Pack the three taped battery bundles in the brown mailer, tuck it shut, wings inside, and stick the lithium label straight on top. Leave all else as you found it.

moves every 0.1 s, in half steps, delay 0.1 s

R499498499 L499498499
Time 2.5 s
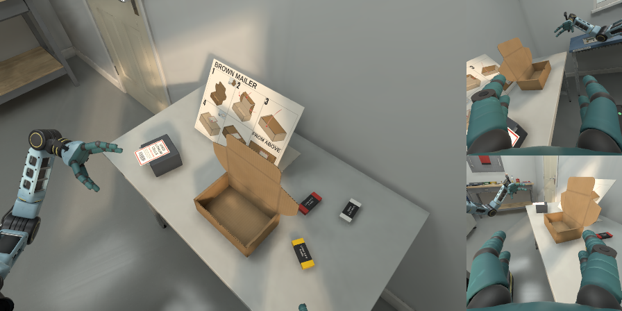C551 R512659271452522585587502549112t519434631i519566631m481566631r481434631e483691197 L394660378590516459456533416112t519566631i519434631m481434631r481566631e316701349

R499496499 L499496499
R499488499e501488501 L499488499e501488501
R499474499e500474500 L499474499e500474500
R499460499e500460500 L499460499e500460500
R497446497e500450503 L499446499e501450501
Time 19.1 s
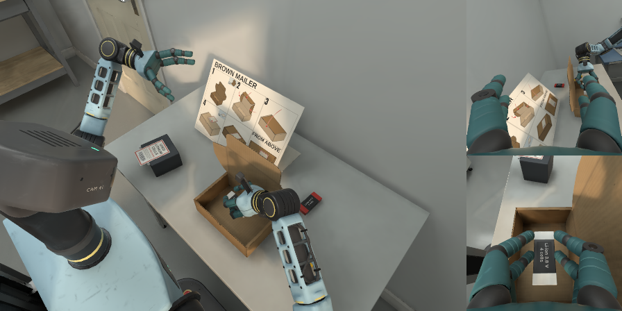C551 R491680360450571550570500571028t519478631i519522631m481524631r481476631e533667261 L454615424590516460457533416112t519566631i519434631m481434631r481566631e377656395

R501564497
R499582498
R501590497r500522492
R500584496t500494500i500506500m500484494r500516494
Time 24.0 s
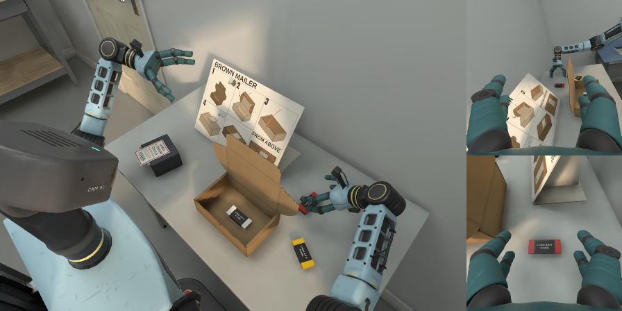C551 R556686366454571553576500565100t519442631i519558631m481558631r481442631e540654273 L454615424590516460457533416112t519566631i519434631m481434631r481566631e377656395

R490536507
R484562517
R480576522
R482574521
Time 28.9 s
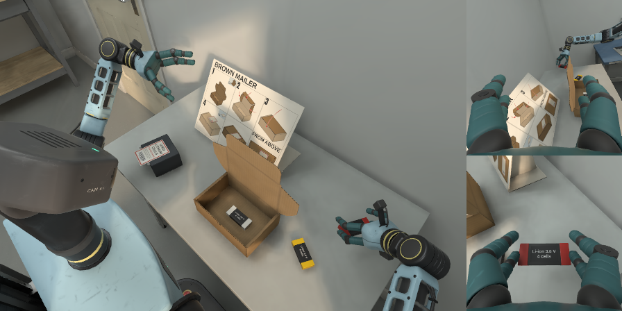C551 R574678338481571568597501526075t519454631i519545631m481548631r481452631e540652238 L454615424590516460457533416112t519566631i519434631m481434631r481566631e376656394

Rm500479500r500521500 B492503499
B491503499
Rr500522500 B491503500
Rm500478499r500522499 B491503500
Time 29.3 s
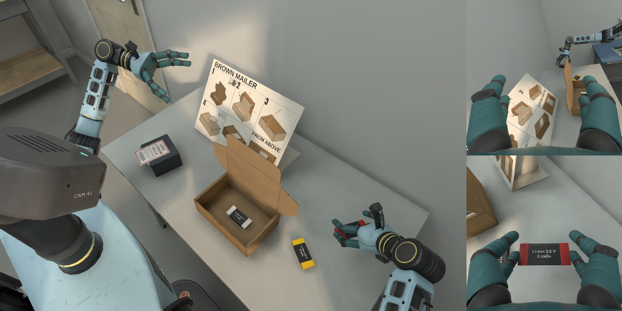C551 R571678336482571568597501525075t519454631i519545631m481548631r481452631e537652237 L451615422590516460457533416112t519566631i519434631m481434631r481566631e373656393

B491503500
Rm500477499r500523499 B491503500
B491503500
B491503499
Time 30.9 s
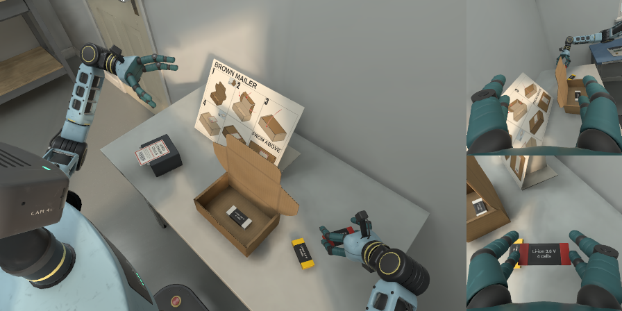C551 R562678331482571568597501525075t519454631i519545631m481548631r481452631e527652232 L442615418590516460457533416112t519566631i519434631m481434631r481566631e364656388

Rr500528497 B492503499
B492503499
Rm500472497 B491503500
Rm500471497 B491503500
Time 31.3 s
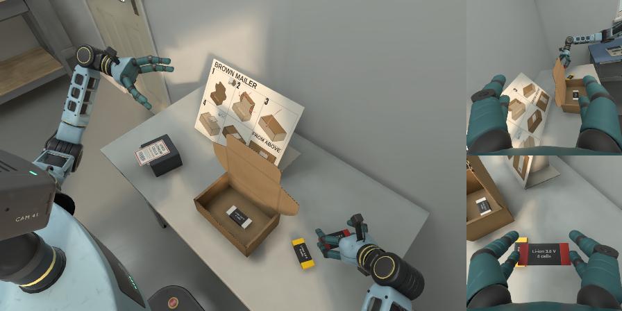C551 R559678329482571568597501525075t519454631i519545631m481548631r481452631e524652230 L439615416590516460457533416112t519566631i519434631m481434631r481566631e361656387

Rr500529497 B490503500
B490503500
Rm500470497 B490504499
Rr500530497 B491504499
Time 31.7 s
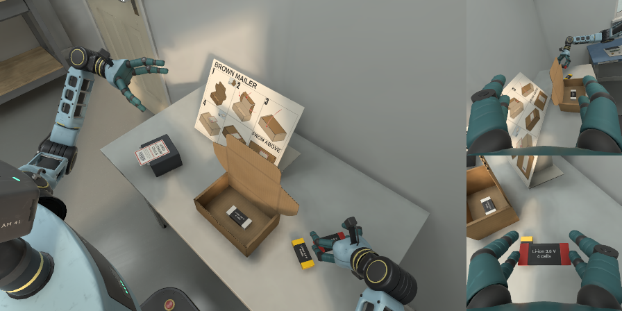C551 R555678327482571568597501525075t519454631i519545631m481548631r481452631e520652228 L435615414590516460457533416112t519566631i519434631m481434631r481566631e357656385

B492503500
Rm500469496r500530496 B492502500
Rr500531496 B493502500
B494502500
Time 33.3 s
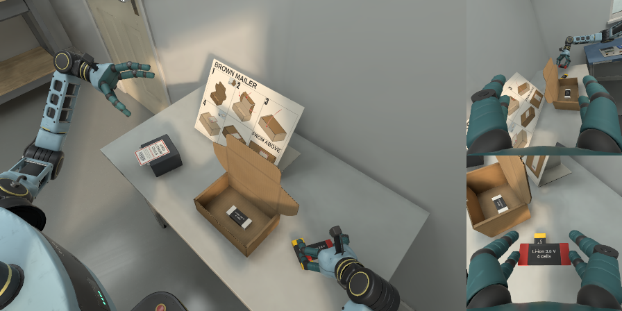C551 R545678322482571568597500525075t519454631i519545631m481548631r481452631e510652223 L425615409590516459457533416112t519566631i519434631m481434631r481566631e348656380

Rm500465495r500535495 B491503499
B492503499
B493502500
Rm500464495r500536495 B495502500
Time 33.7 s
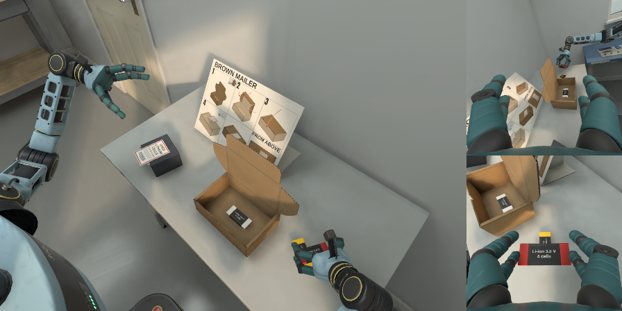C551 R542678320482571568597500525075t519454631i519545631m481548631r481452631e507652221 L422615408590516459456533416112t519566631i519434631m481434631r481566631e344656379

B497501500
hold
Rm500464494
Rm500463494r500537494
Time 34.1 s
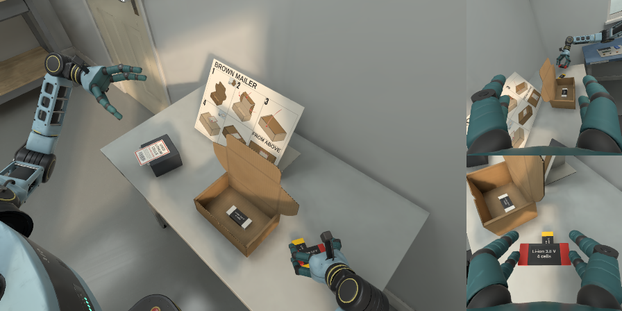C551 R540678319482571568597500525075t519454631i519545631m481548631r481452631e505652221 L420615407590516459456533416112t519566631i519434631m481434631r481566631e343656378

hold
hold
R490498503500504500500r500538494
R481500510500510500500
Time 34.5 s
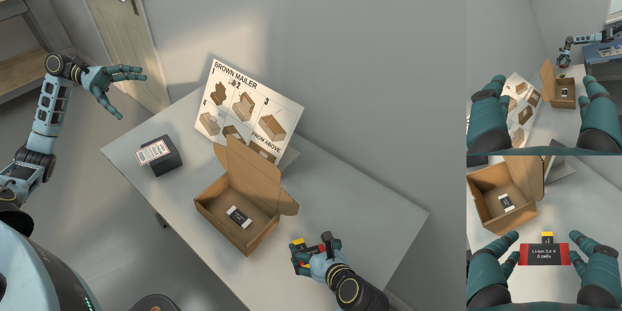C551 R540678319482571568597501525075t519454631i519545631m481548631r481452631e505652221 L421615407590516459456533416112t519566631i519434631m481434631r481566631e343656378

R460500523500522500500m500462494
R442500535500532500500
R425498547500540500500
R414498552500546500500r500539494
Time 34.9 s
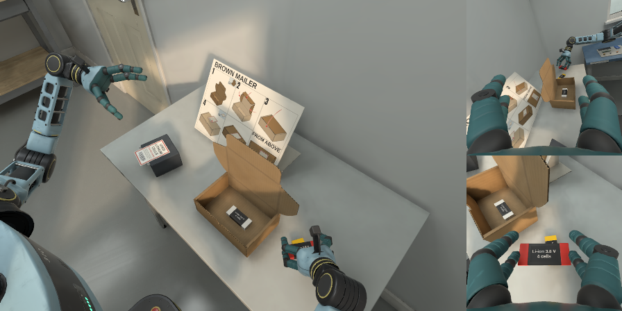C551 R534679324492571570599501511075t519454631i519546631m481548631r481452631e504653219 L421615407590516459456533416112t519566631i519434631m481434631r481566631e343656378

R413498558502548499500
R413498562502548499500m500461494
R418498566503548501500
R423496573503550501500
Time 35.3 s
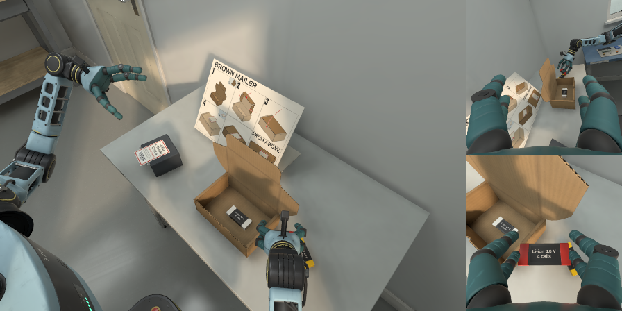C551 R520679334511572569599500484075t519454631i519546631m481548631r481452631e503657221 L421615407590516459456533416112t519566631i519434631m481434631r481566631e343656378

R426498578502550499500r500540493
R428498581502550499500
R428500581502550499500m500461493
R428500581502550499500
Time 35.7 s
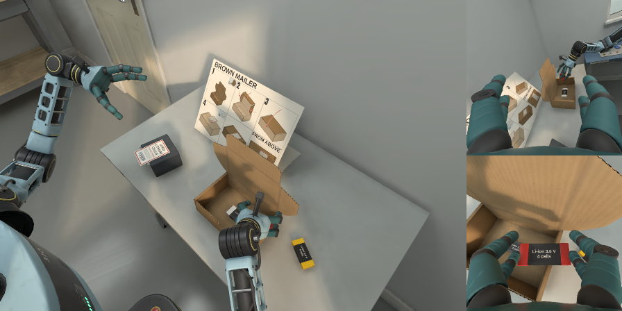C551 R509679347530571563590500457075t519454631i519546631m481548631r481452631e500665238 L421615407590516459456533416112t519566631i519434631m481434631r481566631e343656378

R429502576502548499500m500460493e447516630
R435502569502542499500r500541493e447504618
R450500551501532497500
R465500532499522498500
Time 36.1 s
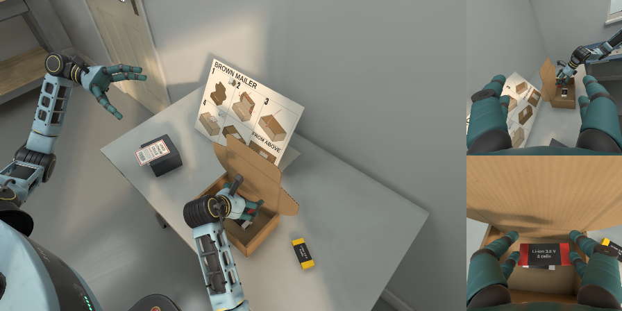C551 R498680360546571554576500435075t519454631i519546631m481547631r481452631e491669259 L420615407590516459456533416112t519566631i519434631m481434631r481566631e343656378

R482500514
R493500504m500459493
Rr500542493
hold
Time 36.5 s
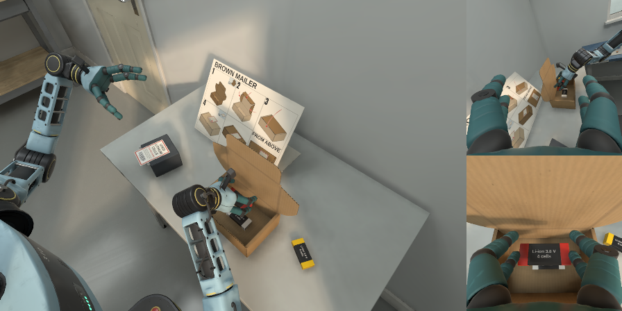C551 R495680363550571550571500429075t519454631i519546631m481547631r481452631e487669267 L421615407590516459456533416112t519566631i519434631m481434631r481566631e343656378

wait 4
R503500496m500458493r500543493
hold
hold
Rr500543492
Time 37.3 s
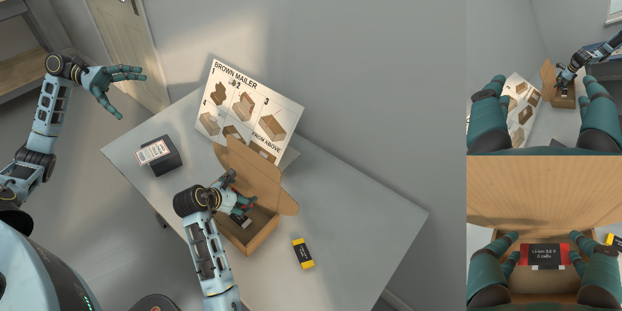C551 R495680363550571550571500429075t519454631i519546631m481548631r481453631e487669267 L420615407590516459456533416112t519566631i519434631m481434631r481566631e343656378

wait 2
R498514496m500457492
R498534496
R498562496
R500580496
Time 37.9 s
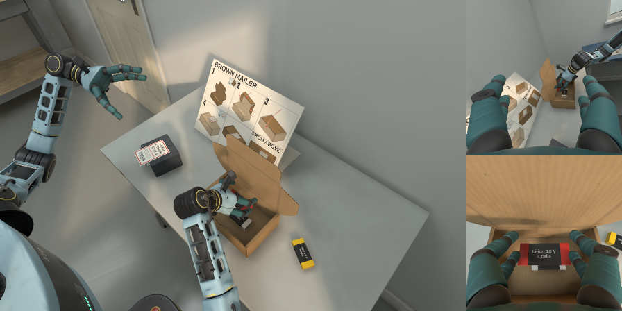C551 R495684363550571550571500429075t519454631i519546631m481548631r481453631e487670266 L420615407590516459456533416112t519566631i519434631m481434631r481566631e343656378

R500578496e491518480
R497566495t500494500i500507500m500462496r500538496e495514482
R497544495t500488500i500512500m500468500r500532500
R498524496m500470501r500530501
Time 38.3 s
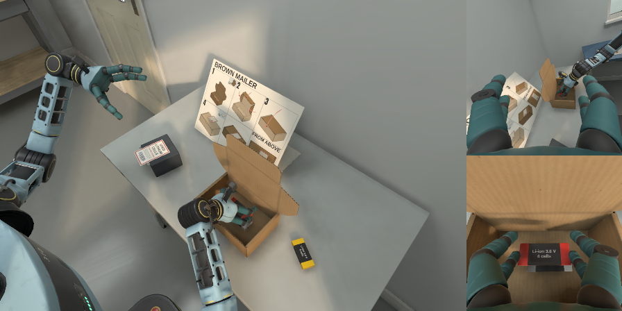C551 R495696363550571550571500429081t519451631i519548631m481548631r481452631e485673263 L421615407590516459456533416112t519566631i519434631m481434631r481566631e343656378

Rm500472501r500528501
Rm500473501r500526501
Rm500475501r500524501
Rm500477501r500522501
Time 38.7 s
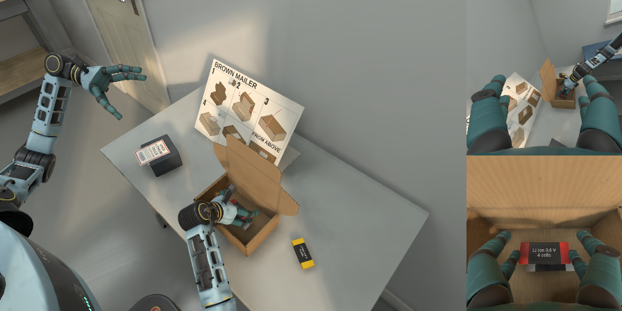C551 R494698363550571550571500430099t519442631i519557631m481548634r481452634e484674262 L420615407590516459456533416112t519566631i519434631m481434631r481566631e343656378

Rm500479500r500520500
Rm500481500r500518500
Rm500483500r500516500
Rm500485500r500514500
Rm500487500r500512500
Rm500489500r500510500
Rm500491500r500508500
Rm500492500r500506500
R501502497m500494500r500504500
Rm500496500r500503500
Rm500498500r500501500
Rm500499500r500499500
Rt500498500i500502500m500503500r500496500
Rm500505500r500495500
Rm500506500r500493499
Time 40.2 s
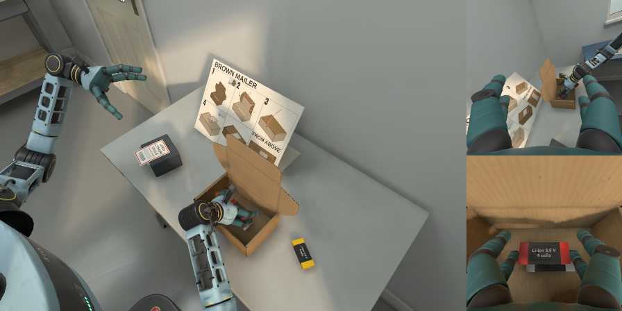C551 R495698363550571550571500429100t519442631i519558631m481550633r481449633e484674262 L420615407590516459456533416112t519566631i519434631m481434631r481566631e343656378

Rm500507499r500493499
Rm500506498r500495498
Rr500497499
hold
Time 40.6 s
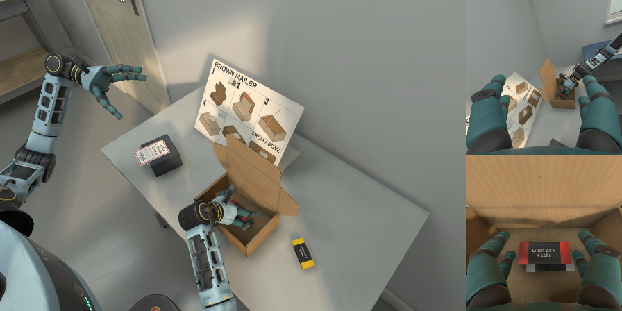C551 R495698363550571550571500429103t519440631i519559631m481557632r481442632e484674262 L420615407590516459456533416112t519566631i519434631m481434631r481566631e343656378

hold
R501488497m500501500
R500474496500498500500
R504450491500492500500
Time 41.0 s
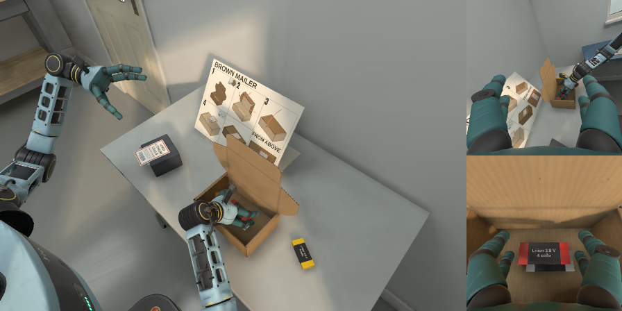C551 R495698363550571550571500429103t519440631i519559631m481559631r481441631e485674262 L420615407590516459456533416112t519566631i519434631m481434631r481566631e343656378

R510432481500486500500
R522422465500474500500e544478463
R534424448501464502500t500507500i500495500m500494500r500505500e558472438
R546436433501456502500t500513500i500489500m500488500r500512500e563470410
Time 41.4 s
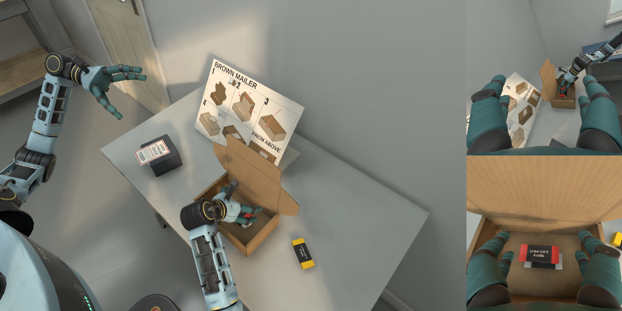C551 R497687359545571555578500437103t519440631i519559631m481560631r481441631e488672260 L420615407590515459456533416112t519566631i519434631m481434631r481566631e343656378

R555452421500452500500t500512500i500489500m500488500e561466388
R565470413500452500500t500512500i500489500m500488500r500511500e553458374
R572484410500450500500t500512500i500489500m500488500r500511500
R577494410500450500500t500512500i500489500m500488500r500511500
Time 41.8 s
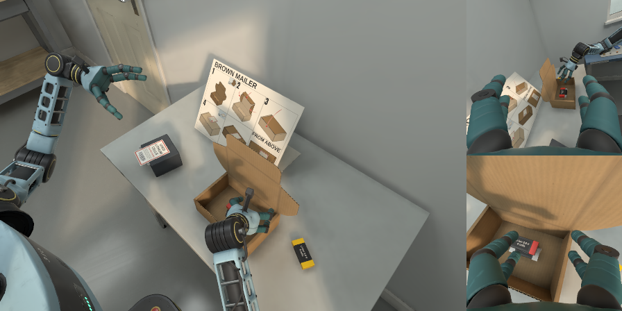C551 R506680347528571564592500460075t519456631i519547631m481546631r481453631e498667242 L421615407590515459456533416112t519566631i519434631m481434631r481566631e343656378

R583502413500450500500t500505500i500489500m500489500r500511500
R590508423501450502500t500504500i500496500m500495500r500504500
R599512431503450501500i500495500m500496500r500505500
R607518441503452501500t500504499i500496499m500496499r500504499
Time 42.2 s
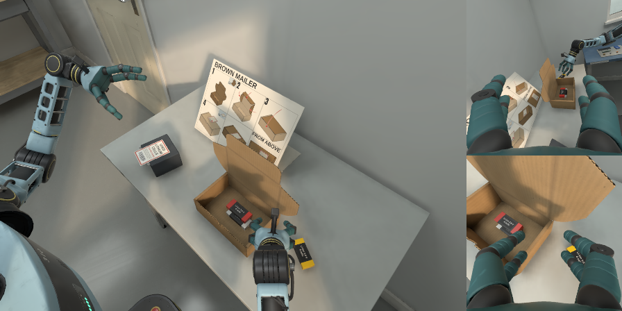C551 R519681334508572569599500488057t519464631i519537632m481536631r481463631e503657222 L420615407590515459457533416112t519566631i519434631m481434631r481566631e343656378

R609520449502452499500t500510499i500486498m500486498r500515498
R599520456502456499500t500503500i500496500m500495500r500505500
R585518464502462499500t500498500i500501500m500502500r500498500
R558512476502472499500t500495501m500507501
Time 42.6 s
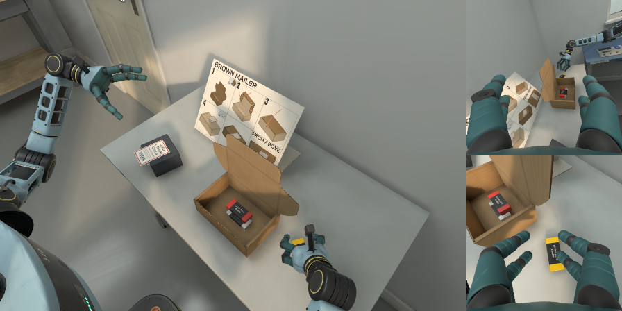C551 R536684325489571569599500515042t519471630i519529631m481528630r481472631e505653220 L421615407590516459457533416112t519566631i519434631m481434631r481566631e343656378

R535508484502482499500i500504500
hold
Rm500501500
hold
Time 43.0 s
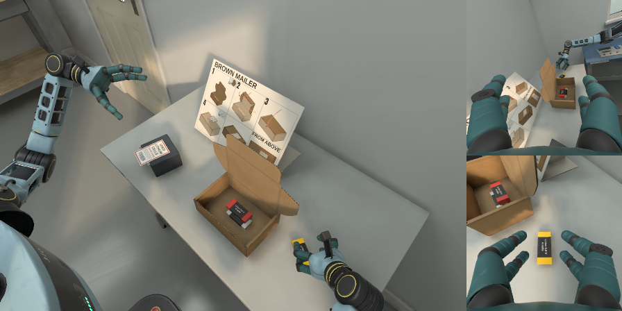C551 R542686323482570569597500525051t519466631i519533631m481534631r481466631e506653224 L421615407590516459456533416112t519566631i519434631m481434631r481566631e343656378

hold
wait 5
R497516506
R494536514
R493562524
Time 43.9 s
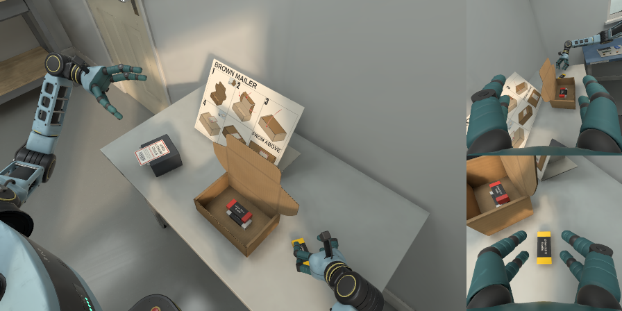C551 R542686323482571569597500525051t519466631i519534631m481534631r481466631e506654224 L421615407590516459456533416112t519566631i519434631m481434631r481566631e343656378

R491576530
R490576528
R492562523500500500500t500506500i500494500m500494500r500506500
R494540514t500503500i500495500m500495500r500505500
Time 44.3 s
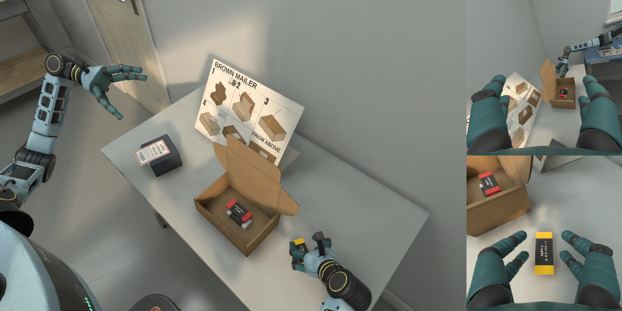C551 R541698328482570569597500526051t519466631i519534631m481534631r481466631e504658229 L421615407590516459456533416112t519566631i519434631m481434631r481566631e343656378

R497522506t500515497i500478495m500478495r500522495
Rt500506500i500495500m500495500r500505500
Rt500505500i500496500m500496500r500504500
R499502498t500504499i500494499m500490498r500510498
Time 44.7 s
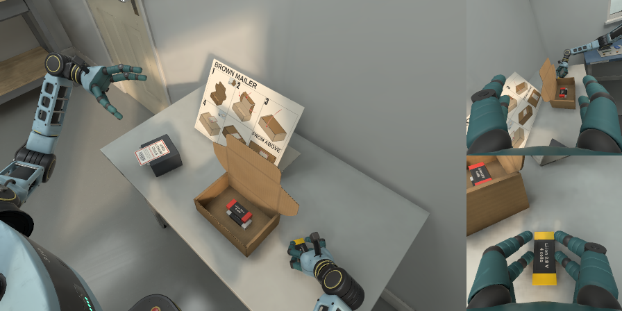C551 R540703330482570569597500526027t519477630i519520629m481524630r481476630e503660232 L421615407590516459456533416112t519566631i519434631m481434631r481566631e343656378

Rt500517494i500475490m500471489r500528490
Rt500525488i500463479m500459478r500540479
Rt500516492i500475486m500465482r500535483
R499494498t500487506i500519508m500499501r500501501
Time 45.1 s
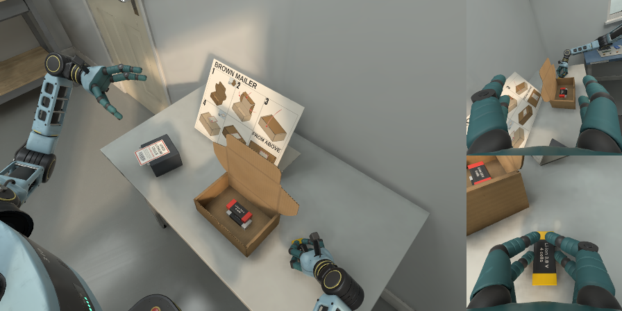C551 R540703330482571568597500526000t519491626i519503623m481523631r481477630e503660232 L421615407590516459456533416112t519566631i519434631m481434631r481566631e343656378

R499486494t500486506i500521509m500498501
R494470492500498500500r500502501
R482448491500494500500r500504500
R460430497500488500500i500504501m500496500r500505500
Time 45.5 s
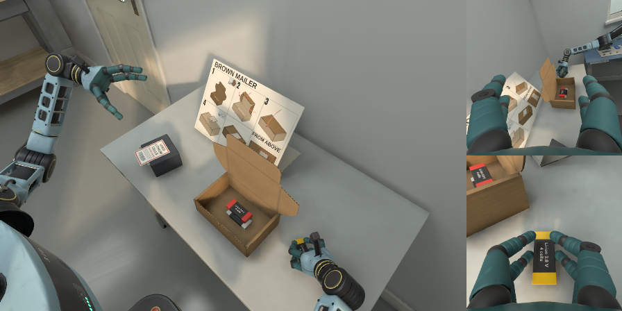C551 R540702329482571568597500526023t519479631i519518630m481525632r481475632e503659231 L421615407590516459456533416112t519566631i519434631m481434631r481566631e343656378

R436416507500480500500m500495499
R413412519500474500500m500494499r500506499
R401414530500470500500m500494498
R394430543500468500500m500493498r500507498e511488533
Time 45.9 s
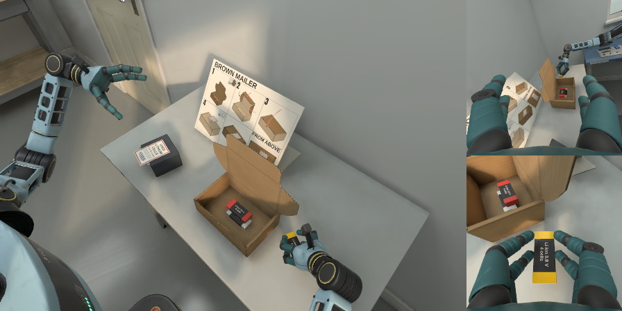C551 R531689330476571566594500535028t519478631i519522631m481525632r481475632e505657228 L421615407590516459456533416112t519566631i519434631m481434631r481566631e343656378

R391448555501466502500
R392468569501466502500m500493498
R394484581501466502500r500508497
R397496588500468500500m500492497
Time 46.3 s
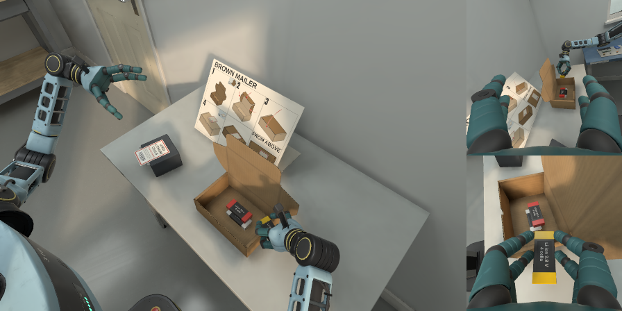C551 R513680339464571561586500551028t519478631i519522631m481524632r481476632e506656235 L421615407590516459456533416112t519566631i519434631m481434631r481566631e343656378

R404502592500468500500r500509497
R415504583500472500500m500491497
R435502569502478499500
R456502546502486499500m500490497r500509497
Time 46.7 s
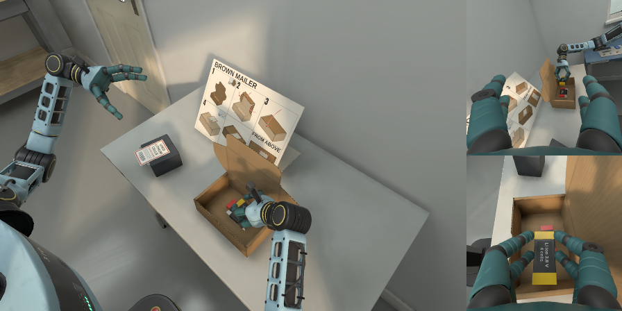C551 R497680354453571552575501566028t519478631i519522631m481524631r481476631e504657252 L421615407590516459456533416112t519566631i519434631m481434631r481566631e343656378

R478500523r500510497
Rm500489497
Rr500511497
hold
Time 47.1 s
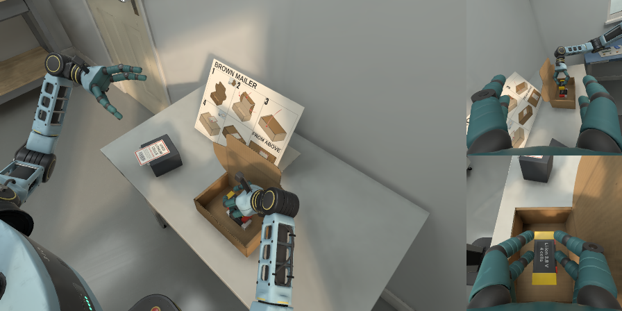C551 R491680360450571550571500571028t519478631i519522631m481524631r481476631e502657259 L420615407590516459457533416112t519566631i519434631m481434631r481566631e343656378

Rm500488497r500512497
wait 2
Rm500487497r500513497
R502498495
hold
Rm500486497r500514496
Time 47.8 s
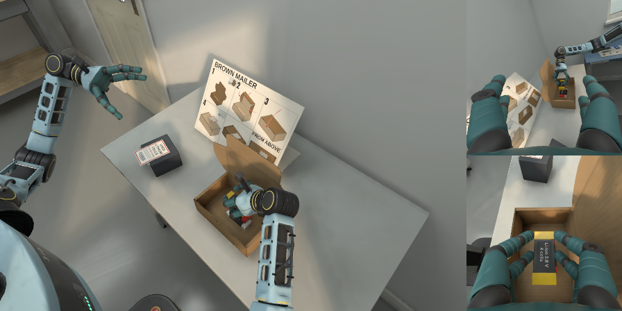C551 R491680360450571550571500571028t519478631i519522631m481524631r481476631e502657259 L420615407590516459456533416112t519566631i519434631m481434631r481566631e343656378

hold
R499498498
Rm500485496r500515496
R499500498
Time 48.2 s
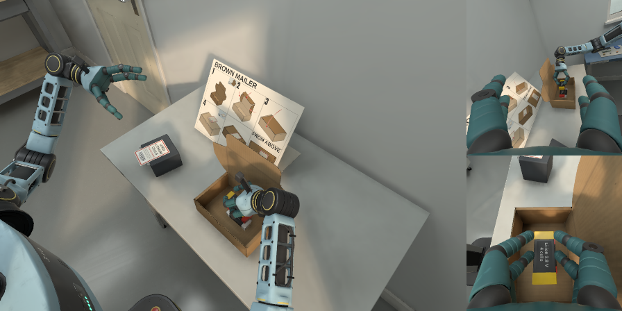C551 R491680360450571550571500571028t519478631i519522631m481524632r481476631e502657259 L420615407590516459456533416112t519566631i519434631m481434631r481566631e343656378

R501514497
R500532496m500484495r500516495
R500554496
R498568496t500494500i500506500m500490496r500510496
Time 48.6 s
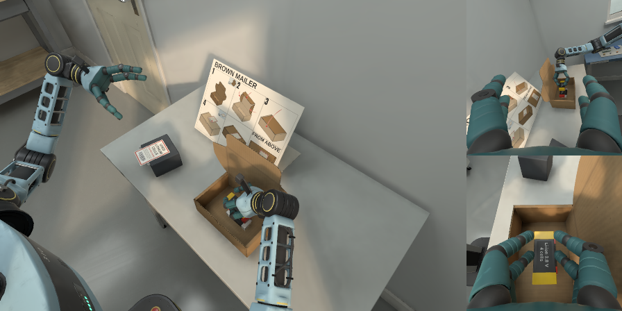C551 R491684360450571550571500571028t519478631i519522631m481524632r481476631e501657259 L420615407590516459456533416112t519566631i519434631m481434631r481566631e343656378

R500562496t500488500i500512500m500497497r500503497
R500548496m500499497r500501498
R500528496m500501498r500499498
Rt500498500m500502499r500498499
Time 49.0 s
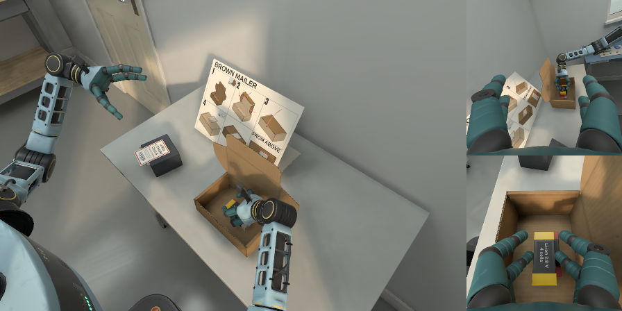C551 R491694360450571550571500571049t519467631i519532631m481525630r481475630e499661259 L421615407590516459456533416112t519566631i519434631m481434631r481566631e343656378

Rm500504500r500497500
Rm500505500r500495501
Rm500506501r500493501
Rm500506501r500494501
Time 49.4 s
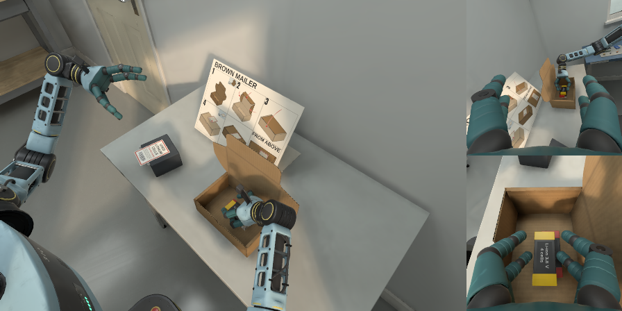C551 R491695360450571550571500571052t519466631i519534631m481529630r481471630e499661258 L420615407590516459456533416112t519566631i519434631m481434631r481566631e343656378

hold
hold
R501486497m500501501 L512508496501502506500t500488500i500512500m500512500r500488500
R502474495 L528520494504502512500
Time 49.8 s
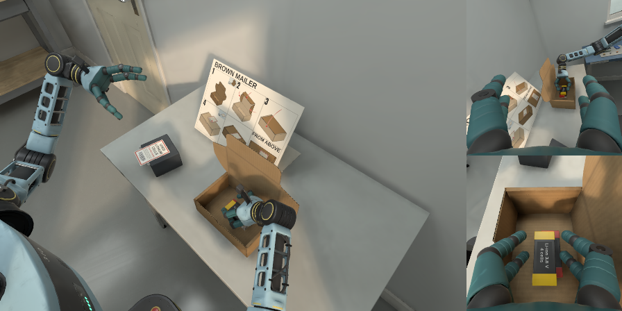C551 R491695360450571550571500571052t519466631i519534631m481534630r481467631e499661258 L421615407590516459456533416112t519566631i519434631m481434631r481566631e343656378

R508452485 L554538494505504522500t500489500i500511500m500511500r500489500
R517436468499500498500e525476478 L576552494508506532500t500489499i500511499m500511499r500489499
R534424445497500499500e534468462 L593566491509508538500t500489500i500511500m500511500r500489500
R551418425496500497500t500506500i500494500m500494500r500506500e536466449 L602572491511508542500t500489500i500511500m500511500r500489500
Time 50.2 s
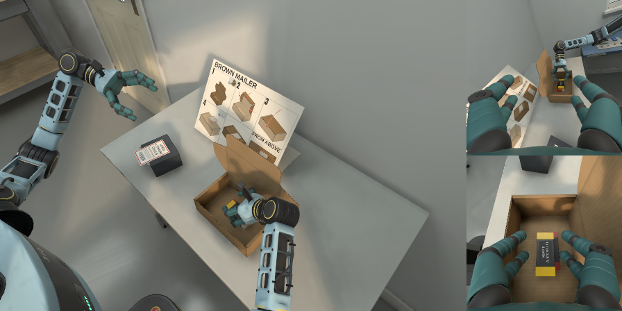C551 R493687357451571550571500571052t519466631i519534631m481534631r481467631e501659257 L430623407586529457449529419084t519550631i519449631m481449631r481551631e346653380

R565416413496500497500t500512500i500488500m500488500r500512500 L605576489512508544500t500488500i500512500m500512500r500488500
R576416412495500496500t500512500i500488500m500488500 L606576491513508545500t500488500i500512500m500512500r500488500
R585418417494498497500t500505500i500495500m500495500r500505500 L608578490512508548500t500488500i500512500m500512500r500488500
R594422425494498497500t500509498i500486496m500485496r500514497 L609580492512508548500t500488500i500512500m500512500r500488500
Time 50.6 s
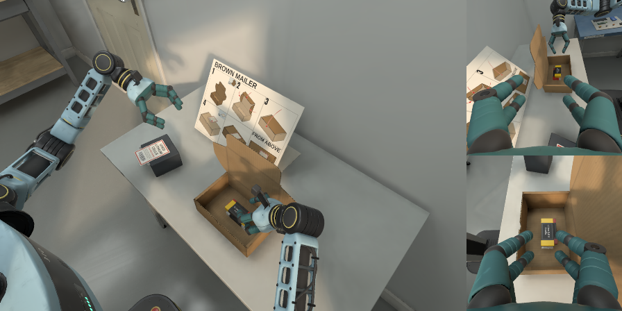C551 R504673344453574549571499570031t519477631i519524631m481524631r481476631e507654247 L447636406573551454439519423057t519535631i519462631m481462631r481538631e358649385

R604428440494498497500t500504500i500496500m500496500r500504500 L611580491514508547500t500488500i500512500m500512500r500488500
R611434457495500496500t500510497i500486496m500485495r500513496 L609578492513508545500t500489500i500512500m500512500r500488500
R610442485494500494500t500518492i500474488m500473487r500526488 L595568491513506541500t500495500i500507500m500507500r500493500
R601454512494500494500t500498501i500503501m500503501r500497501 L577554491511504533500t500497500i500506500m500506500r500494500
